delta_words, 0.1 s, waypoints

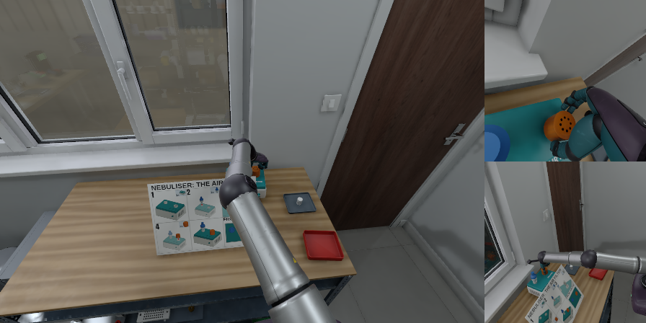R 72 710 783, -1 100 0, 74 0 67, 56, tips 15 11 124, 24 82 126, 6 82 126, -10 40 66, -22 39 59. Base. Camera 1694, 0 64 77, 100 0 0

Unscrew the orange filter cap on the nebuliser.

R left 1 down 2 near 1 cw 5 tipright 1 close 1t500500500i500500500m500501500r500499500l500500500 B500500500
